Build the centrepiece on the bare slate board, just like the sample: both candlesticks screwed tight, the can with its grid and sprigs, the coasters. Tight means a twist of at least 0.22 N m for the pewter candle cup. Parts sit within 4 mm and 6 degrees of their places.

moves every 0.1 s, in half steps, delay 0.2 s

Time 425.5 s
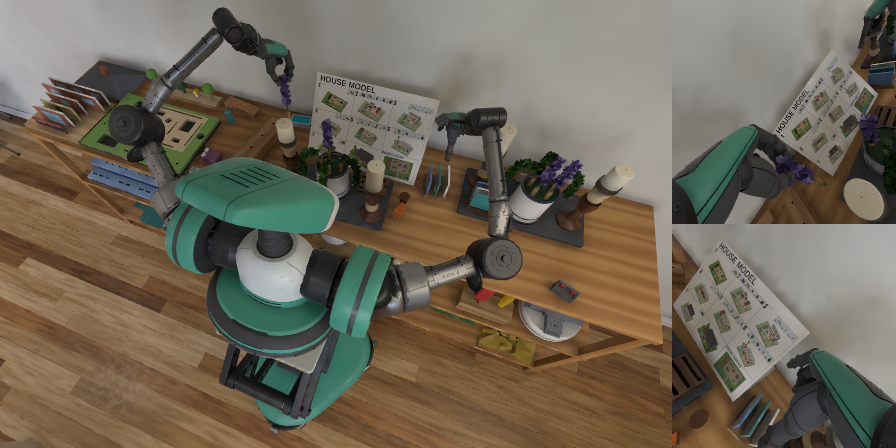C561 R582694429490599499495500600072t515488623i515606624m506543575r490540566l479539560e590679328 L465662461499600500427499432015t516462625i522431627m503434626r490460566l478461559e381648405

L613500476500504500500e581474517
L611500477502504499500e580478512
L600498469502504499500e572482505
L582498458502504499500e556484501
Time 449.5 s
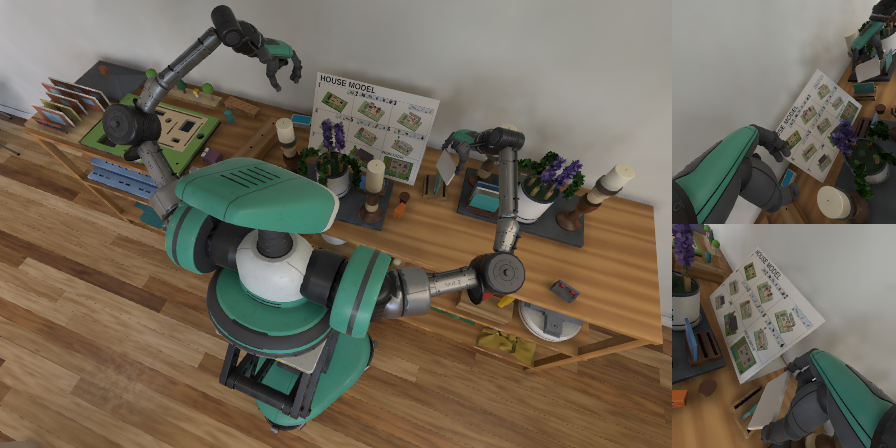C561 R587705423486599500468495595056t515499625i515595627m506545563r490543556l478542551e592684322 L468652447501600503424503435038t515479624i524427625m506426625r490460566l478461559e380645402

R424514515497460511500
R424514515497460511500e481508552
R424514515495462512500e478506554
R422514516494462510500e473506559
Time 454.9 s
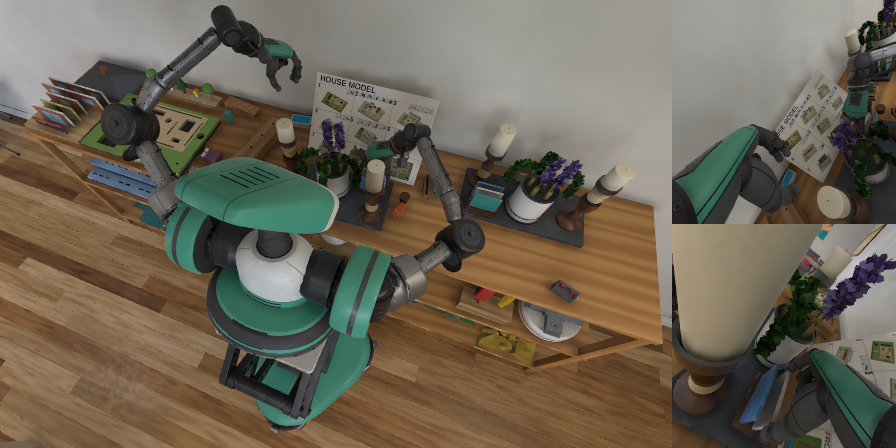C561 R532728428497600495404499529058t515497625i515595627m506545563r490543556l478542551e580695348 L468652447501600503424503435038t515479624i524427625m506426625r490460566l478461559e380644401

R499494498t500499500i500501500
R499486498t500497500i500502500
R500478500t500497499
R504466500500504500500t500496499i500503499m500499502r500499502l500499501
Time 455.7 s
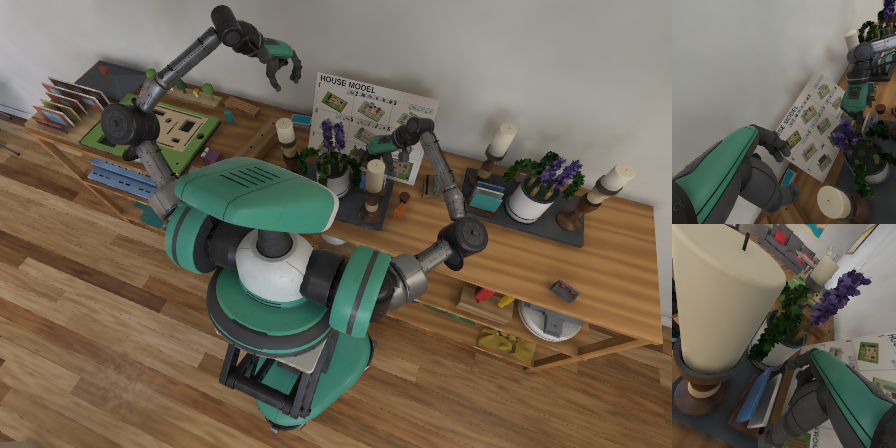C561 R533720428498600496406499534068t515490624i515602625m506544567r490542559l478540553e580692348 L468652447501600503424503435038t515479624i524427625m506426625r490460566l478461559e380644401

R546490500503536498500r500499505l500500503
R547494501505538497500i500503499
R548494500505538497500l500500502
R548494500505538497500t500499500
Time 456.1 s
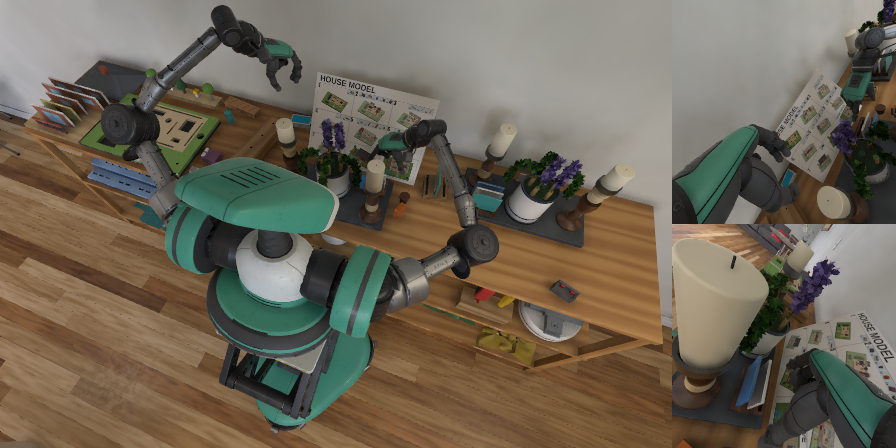C561 R542717428499600499417499555070t515488623i515604624m506544573r490540564l478539558e585690341 L468652447501600503424503435038t515479624i524427625m506426625r490460566l478461559e380644401

R547494499504538495500r500500501l501500501
R546494500504538495500
R547492501504538495500
R547494501503538496500e510484474
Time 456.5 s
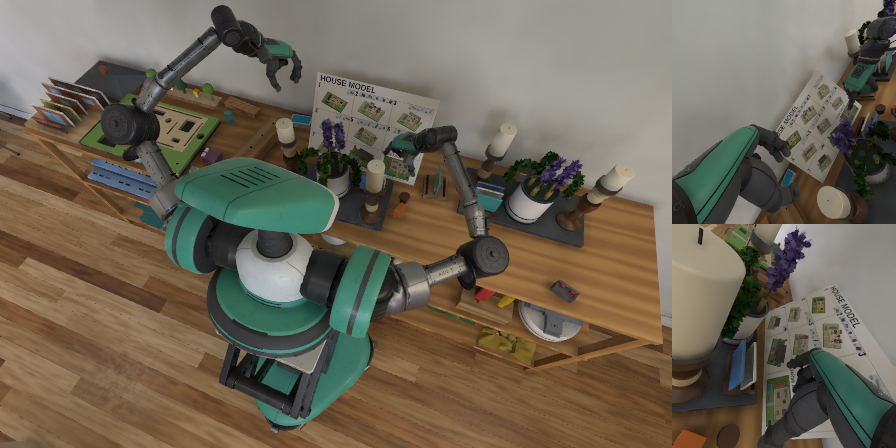C561 R552716428502600502435499576072t515487623i515606624m506544574r490540566l478539559e588689333 L468652447501600503424503435038t515479624i524427625m506426625r490460566l478461559e380644401

R547494501502538495500
R548494500502540495500
R547492501502538495500
R547492501503538494500
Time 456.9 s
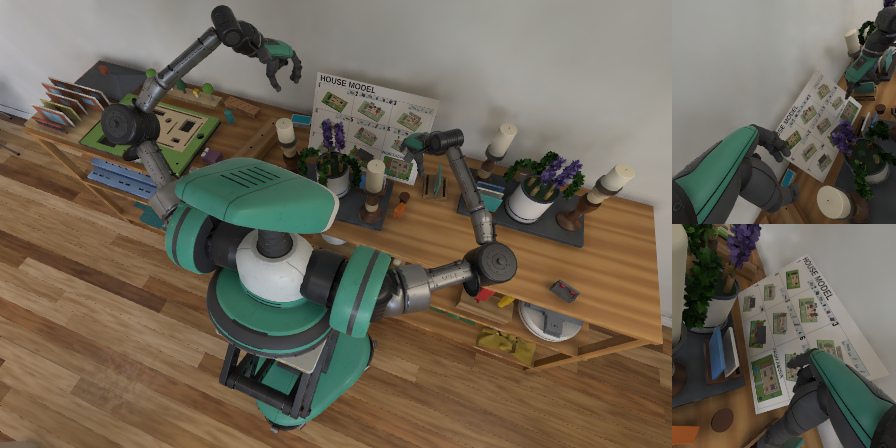C561 R563715429506600503458500591072t515488623i515606624m506544574r490540566l479539559e590686328 L468652447501600503424503435038t515479624i524427625m506426625r490460566l478461559e380644401

R547492501503538494500
R547494501502538495500
R547494501500538496500
R545496502499538494500
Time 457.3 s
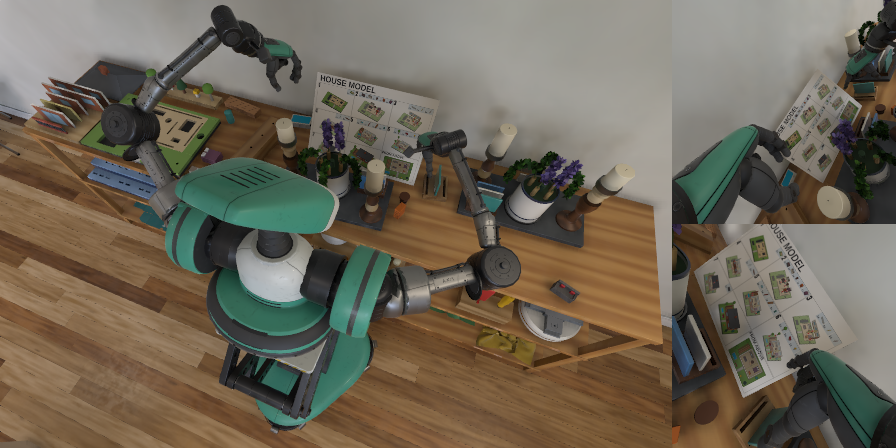C561 R573713429511599502485499599072t515488623i515606624m506544574r490540566l479539559e591685325 L468652447501600503424503435038t515479624i524427625m506426625r490460566l478461559e380644401

R544500500499536494500
R538510502500528496500
R531520501500520496500
R518524499501512497500
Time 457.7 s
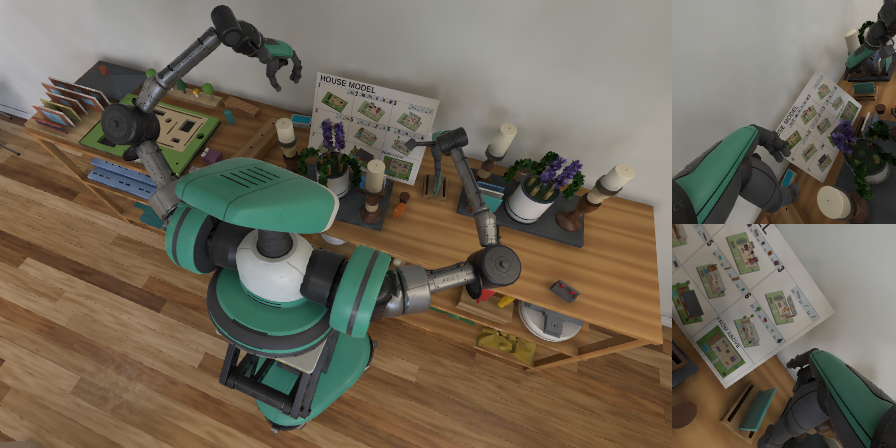C561 R582713429514599498511500599072t515488623i515606624m506544574r490540566l479539559e591684325 L468652447501600503424503435038t515479624i524427625m506426625r490460566l478461559e380644401

R508522498
R503514498
hold
hold
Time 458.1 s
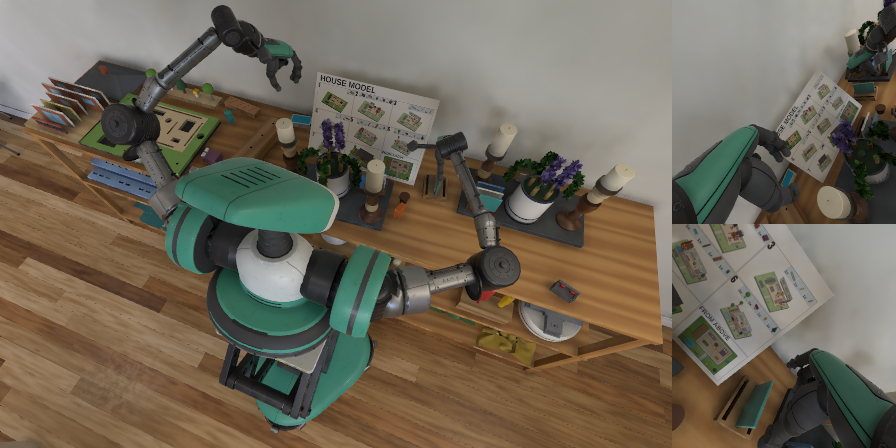C561 R586718429515599498519499598072t515488623i515606624m506544574r490540566l479539559e591685325 L468652447501600503424503435038t515479624i524427625m506426625r490460566l478461559e380644401

hold
R500510500
R503522501
R506538499497502499500
R509550500e500506496
R508552498
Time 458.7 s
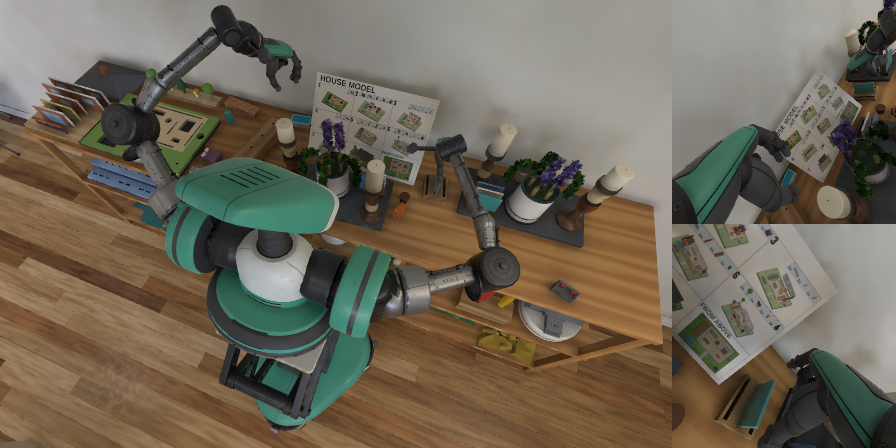C561 R586720429515599498518500598072t515488623i515606624m506544574r490540566l479539559e591686324 L468652447501600503424503435038t515479624i524427625m506426625r490460566l478461559e380644401

R508544498
R505534497
R504524500
hold
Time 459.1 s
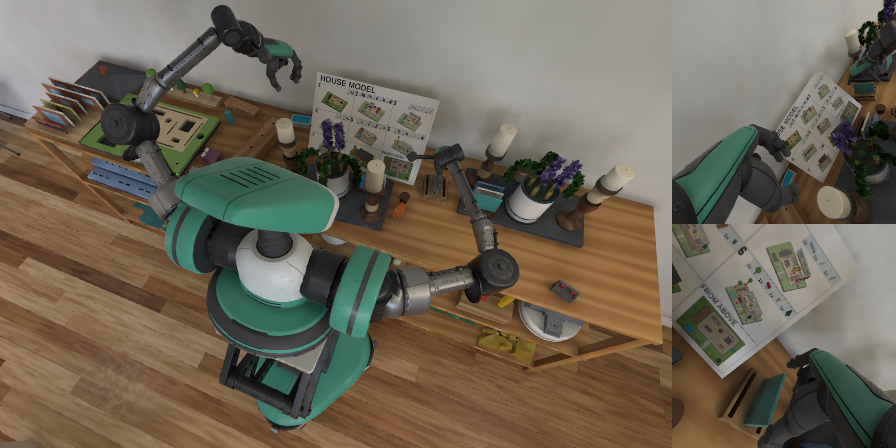C561 R588730429516599496519501598072t515488623i515606624m506544574r490540566l479539559e591688323 L468652447501600503424503435038t515479624i524427625m506426625r490460566l478461559e380644401

R500504500
hold
hold
Rt500507501i500496501
hold
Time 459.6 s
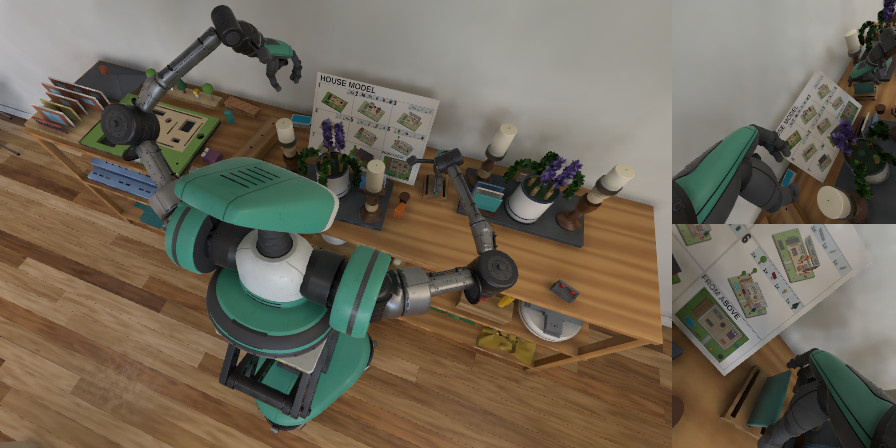C561 R588733429516599496519501598072t515488623i515606624m506544574r490540566l479539559e591689323 L468652447501600503424503435038t515479624i524427625m506426625r490460566l478461559e380644401

Rt500508501i500496501
Rt500503501i500493501
Rt500499501i500493501
Ri500494500
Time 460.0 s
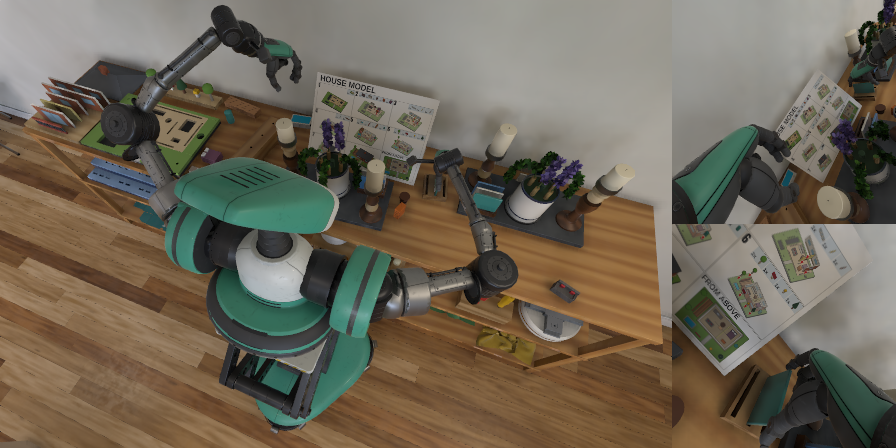C561 R588733428516599496519501598064t515494624i515601625m506544574r490540566l479539559e591689323 L468652447501600503424503435038t515479624i524427625m506426625r490460566l478461559e380644401

Rt500506502i500494501r500500499
Rt500515503i500486502m500500497r500500497l500500498
Rt500523503i501479502l501500497
Rt500520502m500500497r500500497
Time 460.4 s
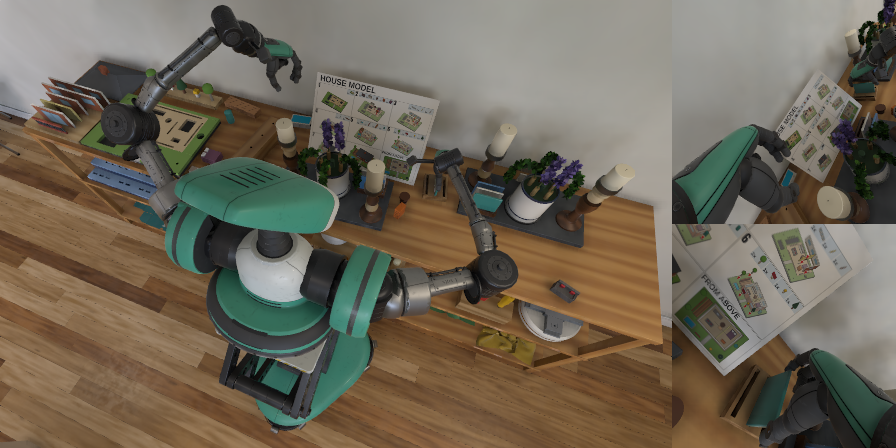C561 R588733429516599496519501598060t515494625i515595626m506544574r490540566l479539559e591689323 L468652447501600503424503435038t515479624i524427625m506426625r490460566l478461559e380644401

R500494500t500520502i501478501m500500497r500500497l501501498
R500486500t500518502m500500497r500500497l501500498
R499470498m500500497r500500497l500500498
R498456497501498502500m500500497r500500497l500500498
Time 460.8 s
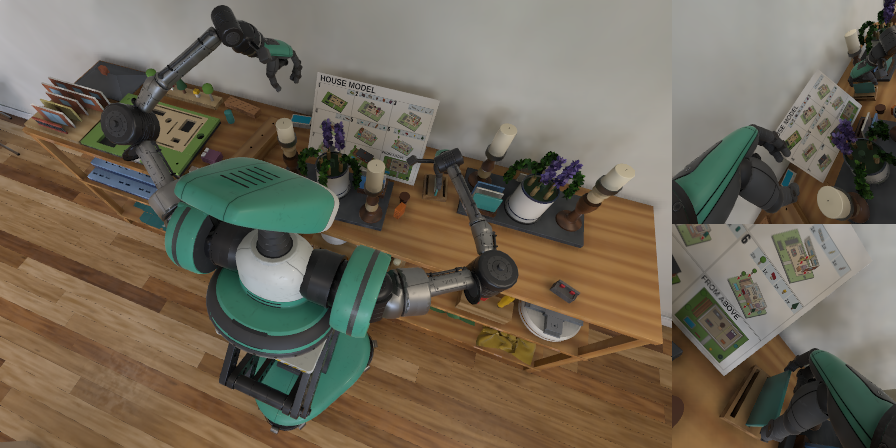C561 R588733429516599496519500598055t515498626i515594626m506544569r490540562l479540556e591689323 L469652447501600503424503435038t515479624i524427625m506426625r490460566l478461559e380644401

R495442496501494502500
R494436494501488502500m500500497r500501497l500501498
R490438490503480505500
R486444487504474507500
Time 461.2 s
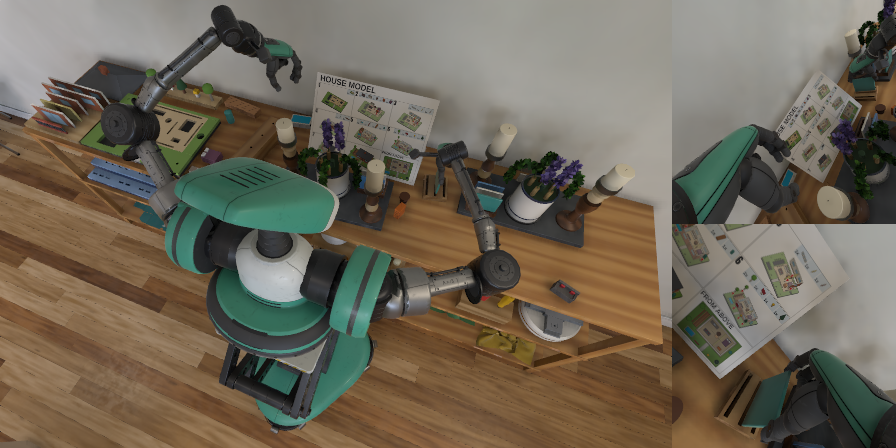C561 R588723428515599497517500599056t515497626i515593626m507544566r490540559l479540553e591687323 L468652447501600503424503435038t515479624i524427625m506426625r490460566l478461559e380644401

R479452487503468510500m500501498r500501499l500501499
R475462489501464511500
R468472495501464511500
R460486502501464511500t501519502r500501499
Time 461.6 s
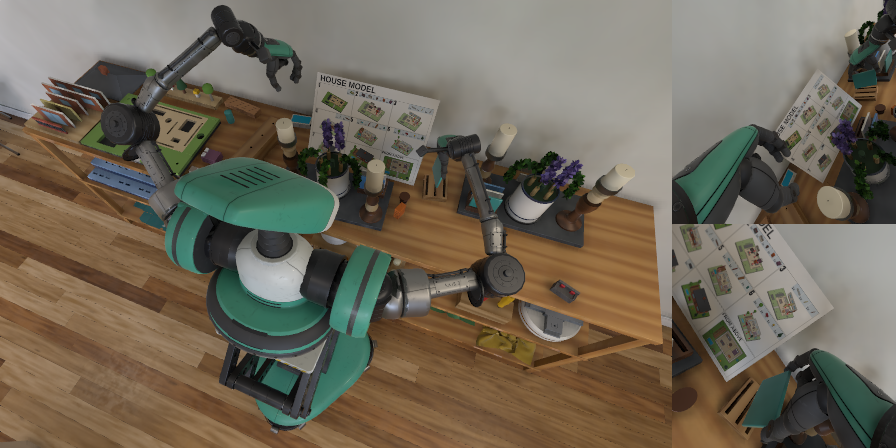C561 R584713426510600502497498600057t515497626i515593626m507545563r490541557l478541552e592684320 L468652446501600503424503435038t515479624i524427625m506426625r490460566l478461559e380644401

R455496509501464511500e498500513
R452504513501464511500
R451506514500464512500
R448506513499464510500
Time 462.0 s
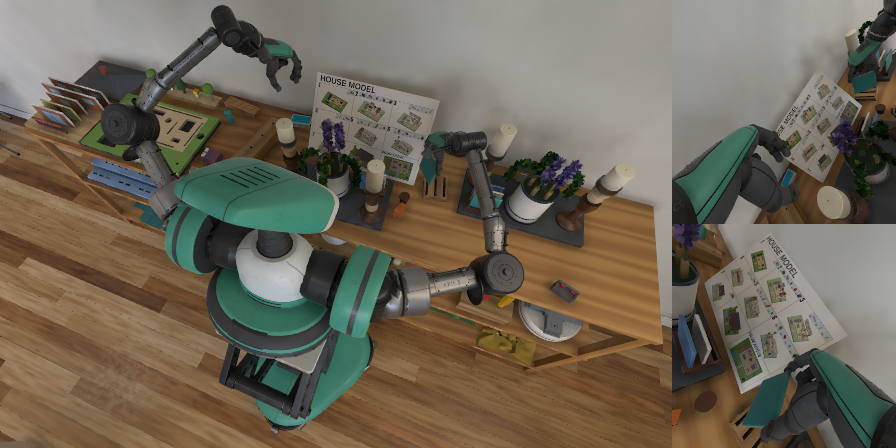C561 R576710427501600505471496596056t515498626i515593626m507545563r490542556l478542551e592684321 L468652447501600503424503435038t515479624i524427625m506426625r490460566l478461559e380644401

R451506514499464510500
R451506514497464511500
R449506515497464511500
R449504515497462511500
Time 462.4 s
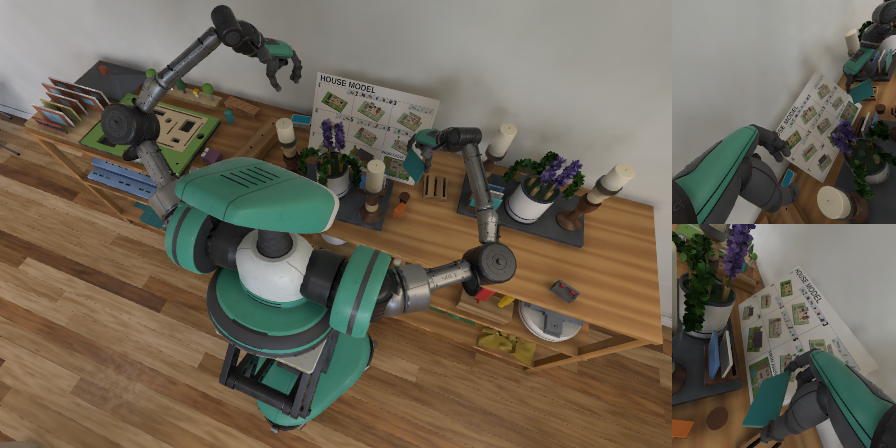C561 R565712430493600503448493585056t515498626i515593626m507545563r490542556l478542551e590686328 L468652447501600503424503435038t515479624i524427625m506426625r490460566l478461559e380644401

R449506515496462509500
R449506515494464510500
R449506515493464508500
R449506515495464507500e466498558
